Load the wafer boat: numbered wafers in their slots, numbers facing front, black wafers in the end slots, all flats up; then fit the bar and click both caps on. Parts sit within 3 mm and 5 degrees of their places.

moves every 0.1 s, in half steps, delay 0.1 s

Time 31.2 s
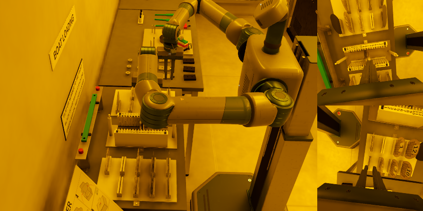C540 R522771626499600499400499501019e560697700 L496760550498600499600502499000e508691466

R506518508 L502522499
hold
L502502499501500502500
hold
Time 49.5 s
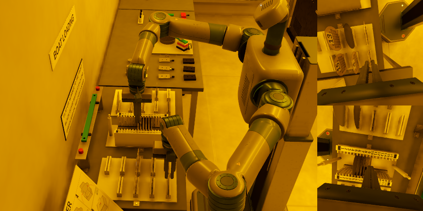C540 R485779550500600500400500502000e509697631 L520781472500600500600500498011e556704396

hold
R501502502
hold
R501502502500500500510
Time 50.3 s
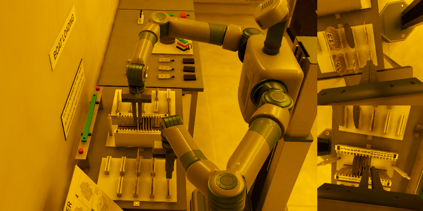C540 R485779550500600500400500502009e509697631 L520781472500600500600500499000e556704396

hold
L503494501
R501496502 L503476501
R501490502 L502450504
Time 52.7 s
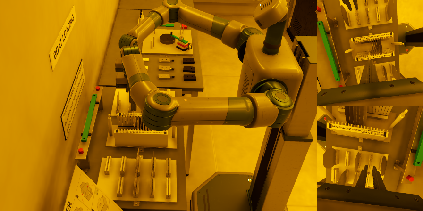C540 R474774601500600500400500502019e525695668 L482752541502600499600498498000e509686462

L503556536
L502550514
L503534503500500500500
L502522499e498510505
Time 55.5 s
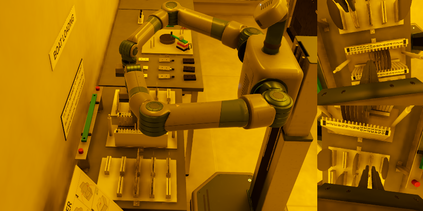C540 R474781600500600500400500502011e525699667 L482779550500600500600500498000e506702469

L501500497
hold
L501500497498500501510
L502500499498500501507
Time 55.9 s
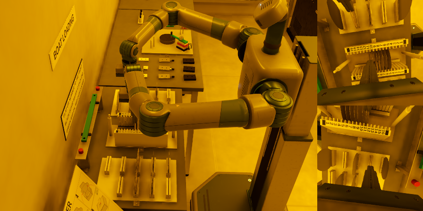C540 R474781600500600500400500502000e525699667 L482779550500600501600500498000e506702469

hold
hold
R504494498
R502472499 L501496497
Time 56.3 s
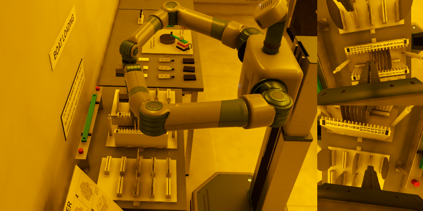C540 R474781600500600500400500502000e525699667 L482780550500600500600500498004e506702469

R501446497 L501490497
R502416495 L501472497
R505398487e499448489 L503452497e502472499
R508388465e492440473 L505434487e503460488
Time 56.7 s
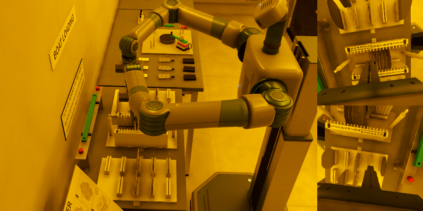C540 R474773600500600500400500502000e525695667 L482778550500600500600500498004e506701469

R512394440e482442456 L506428471e508458474
R515418407e467456434 L510446436e515472442
R516448385501500497500e459468415 L513470404501500497515e522486413
R518474371e453482403 L515492379
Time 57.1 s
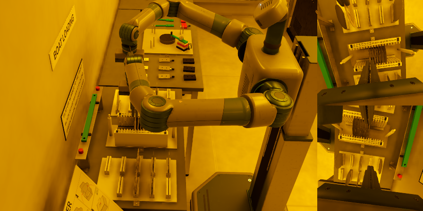C540 R475754591499600500400499502000e523684661 L483767546499600500600501498004e508694464

R518490366e455490397 L515502370
R515498365499500498500e457498392 L518508366500500500500
R511504370e462504392 L517508369
R506524392e468516405 L516514381
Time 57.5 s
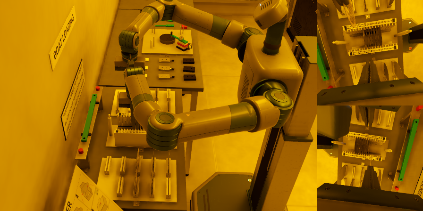C540 R478751567501600501400501502000e515681643 L485766523500600501600500498015e515694443

R503546420 L515520399
R502558455499500498500 L511528427
R502554481 L507530453
R501538497 L505526478
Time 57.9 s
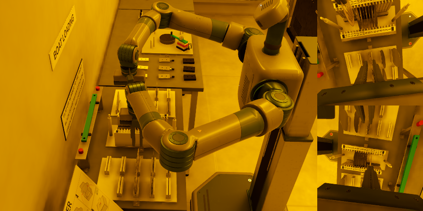C540 R479758550502600501400502502000e510685629 L488770503500600501600500498019e524696426

R503524503 L503518492
hold
R503502501 L503502501
hold
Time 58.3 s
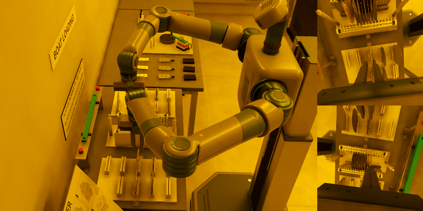C540 R479764550502600500400502502000e510688628 L488774500500600500600500498019e526699424

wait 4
R503498503
R502498505 L502498505
hold
hold
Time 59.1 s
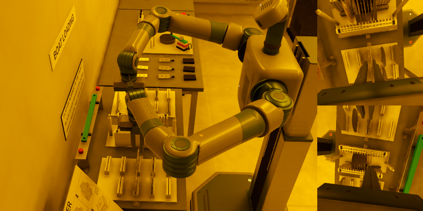C540 R479764550502600500400502502000e510689628 L488774500500600500600500498019e526699424

hold
hold
R505526502 L501514502
R505552502 L501530502
R505568502e494542496 L501534502
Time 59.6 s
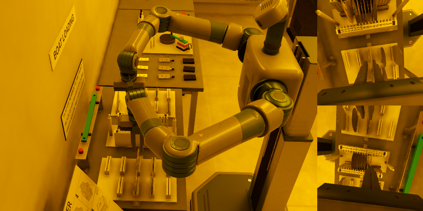C540 R479765550502600500400502502000e510689629 L488775501500600500600500498019e525699424

R503564501e496534495 L503526501498500501492
R503550501499500503500 L503512501
R505534502500500504500
R505518502500500504500
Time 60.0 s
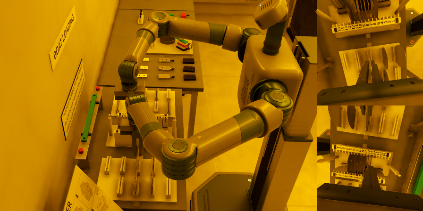C540 R479777550502600500400502502000e509695628 L488780501500600500600500498011e525702425

hold
hold
L501500502500500500489
R501500502
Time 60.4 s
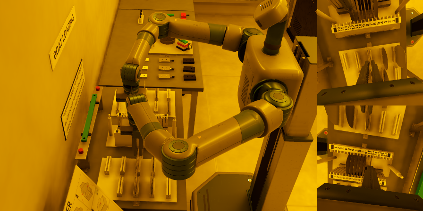C540 R479779550500600500400500502000e509696629 L488780501500600500600500498011e525702425

R501500502500500500510
R501502502500500500507 L503498501
R505500502 L503496501
L503476501
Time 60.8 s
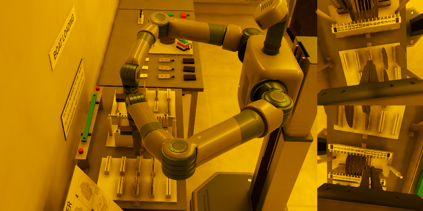C540 R479780550500600500400500502004e509697629 L488780501500600500600500498000e525702425

R503488501 L503452501
R503472501 L502424504e501458502
R503454503 L502408508e499448507
R505436511 L495396522e490444522
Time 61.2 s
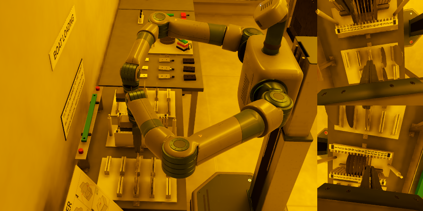C540 R479778550500600500400500502004e509696629 L488774501500600500600500498000e525699425

R510430526 L488398541e481446540
R520442554 L478414567
R532464584500500500515 L470436588
R540486607 L464460604499500498500
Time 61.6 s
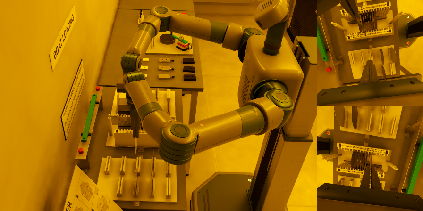C540 R481767554500600500400500502004e511689634 L486756507500600500600500498000e523688430

R543498619e543498612 L463480611
R546502620e550502614 L464494613
R546502620e555504611 L469498615
R548504619e562504606 L478504616
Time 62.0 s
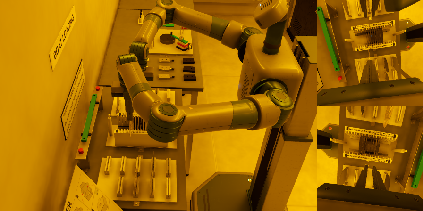C540 R487766575499600500400499502019e518688654 L479751526501600499600499499000e514685449

R546504620 L488508613502500499500
R546504620 L498530591
R546504620 L501548565e484526562
R547504617 L502556534
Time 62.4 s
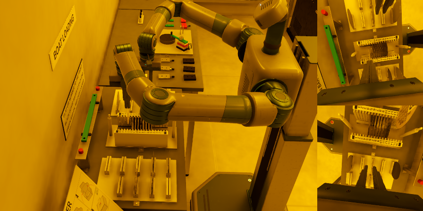C540 R495767597500600500400500502019e531689674 L475753546502600500600498498000e508687468

R545504613 L502550514
R541510604 L503534501
R534516590e575516563 L504520498
R528526566e555512543 L503508497500500500500
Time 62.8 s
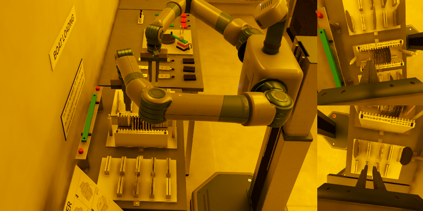C540 R503768618500600500400500502019e547692691 L475763551502600500600498498000e506691472

R519528542e534512526
R511526519
R503518507
L501498497
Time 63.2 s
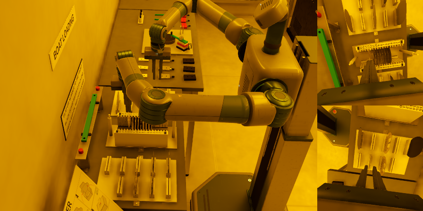C540 R507773628500600500400500502019e555695697 L475764551502600500600498498000e506692472

hold
hold
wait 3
R502498495 L502500495
L501500493
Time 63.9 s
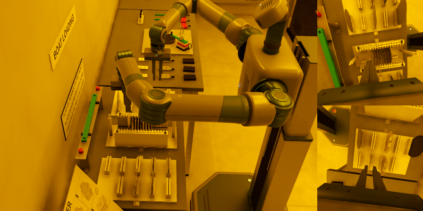C540 R507774628500600500400500502019e555695697 L475764551502600500600498498000e506692472

R502498495
hold
hold
hold
R503514497 L504524498
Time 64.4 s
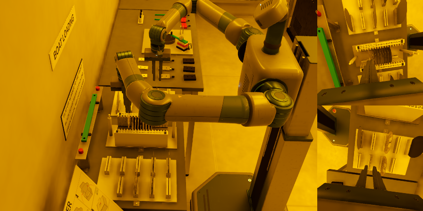C540 R507774628500600500400500502019e555695697 L475764550502600500600498498000e506692472

R503530497 L505550498
R502534499 L505568498
R500524500500500500492 L504564498
R501512497 L504550498501500502500
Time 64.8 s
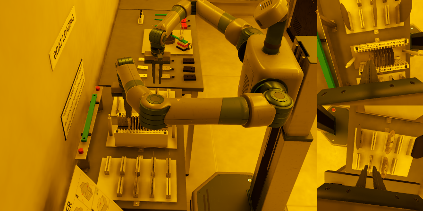C540 R507779628500600500400500502019e554697696 L476773550502600500600498498000e506697472

L504534498502500504500
L504518498501500506500
hold
R502498499
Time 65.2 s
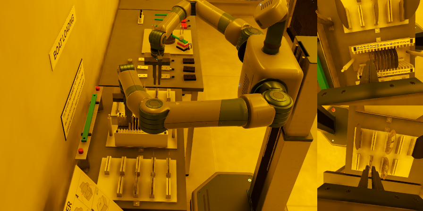C540 R507780628500600500400500502011e554698696 L476779550500600500600500498000e506701471

R502498499500500500489
L501502497
hold
hold
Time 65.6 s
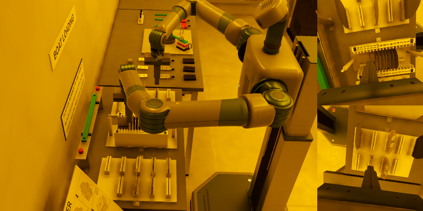C540 R507781628500600500400500502000e554698696 L476779550499600500600501498000e506701471

L503502497500500500510
L503502497500500500507
hold
hold
R504484498 L502496499
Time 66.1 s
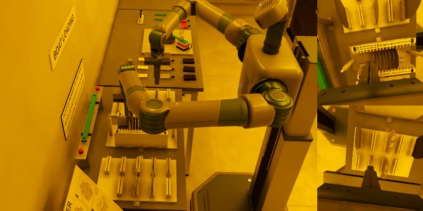C540 R507781628500600500400500502000e554698696 L476780550500600500600500498004e506702471

R502462499 L502492499
R500432496 L502482499
R498406492 L502464499e501480502
R493392479 L503444492e503464497
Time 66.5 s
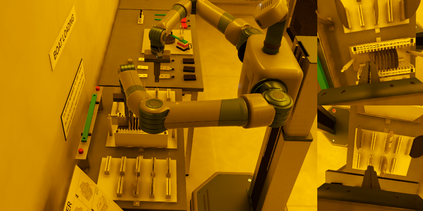C540 R506775628500600500400500502000e555696697 L476779550500600500600500498004e506701471

R482390460e469444470 L507430481
R467406434e444446451 L517434459
R452430410e421452428 L525452429
R442460392e407468413 L534476401501500497515
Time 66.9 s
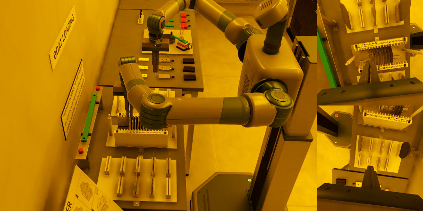C540 R503756622500600500400500502000e550687692 L477768548499600500600501498004e507694468

R438480383e405478403 L539492383
R438494383e410488398 L545502378
R438498383e417490395 L547504377
R439498385 L547504377
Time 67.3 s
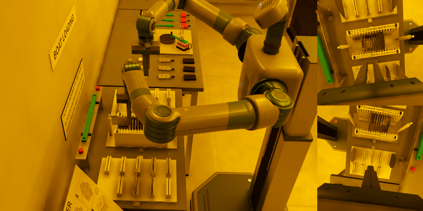C540 R492751602501600500400501502000e534681675 L483765529500600500600500498019e513692449

R438498383500500500500 L545504378
R438500383 L545504378
R440500382 L545504378
R450500380498500501500e449502378 L545504378e578508401
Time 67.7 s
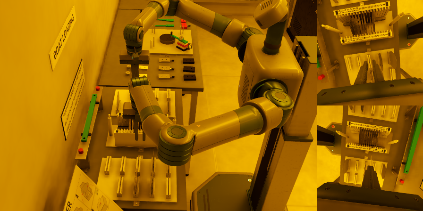C540 R481751580502600501400502502000e520680655 L492766506500600501600500498019e524694428

R463500376 L545504378e584506404
R477514387 L542506386
R489536408 L539512398
R495554441 L530522422
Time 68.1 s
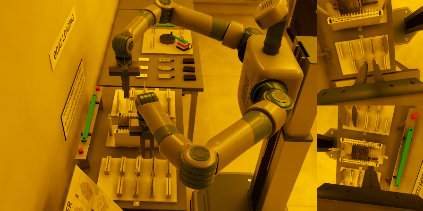C540 R473752558502600500400502502000e512681633 L499768484500600501600500498019e540695409

R498558472498500501500 L522528448
R501546493 L513528470498500501500
R503530501 L507520486
R503516501 L505512496
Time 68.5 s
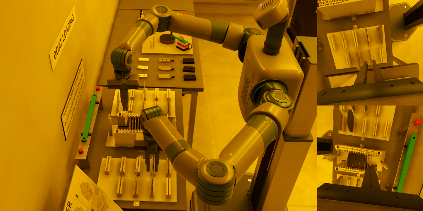C540 R472762550502600500400502502000e510687626 L504773472500600501600500498019e549699401

hold
hold
hold
hold
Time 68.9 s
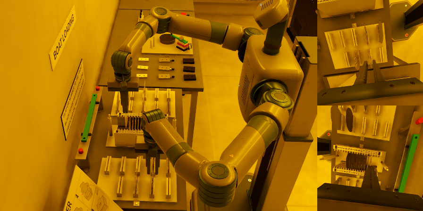C540 R472764550502600500400502502000e509688626 L504774472500600500600500498019e550699400

hold
hold
R502498505 L501498506
R503498507
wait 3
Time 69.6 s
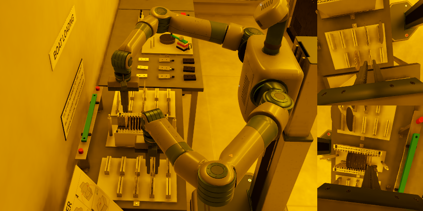C540 R472764551502600500400502502000e509688627 L504774472500600500600500498019e549699401

R503524501 L503514503
R503550501e494528492 L503530503
R503568503e493536490 L503534503
R503564501 L501524502500500500492
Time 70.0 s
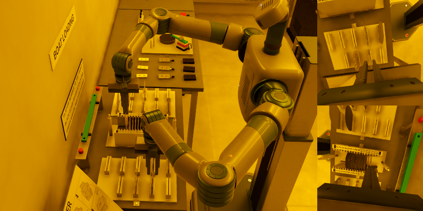C540 R472768551502600500400502502000e509691626 L504777472500600500600500498019e549701401

R505550502499500503500 L503512501
R505534502500500504500
R503518503
hold
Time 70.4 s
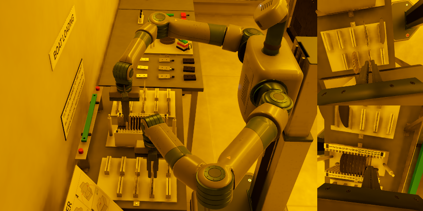C540 R473778551501600500400501502000e509696626 L504781472500600500600500498011e549703401

L501498502
L501498502500500500489
L501498502
R502500504500500500510
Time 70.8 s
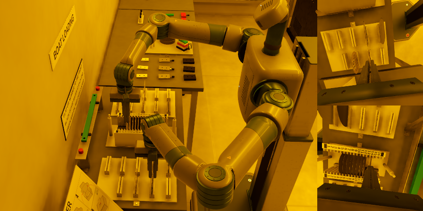C540 R473779550500600500400500502000e508696626 L504781472500600500600500498000e549703401

R503500503500500500507
R505500502500500500500 L503494501e498492501
R505498502 L503474501
R501490502 L502450504
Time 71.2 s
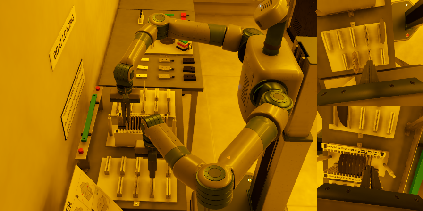C540 R473780551501600500400501502004e508696626 L504780472500600500600500498000e549702401

R503476501 L502424505
R502456504 L502406510
R505438511 L504394527
R508430523 L505396548e468446532
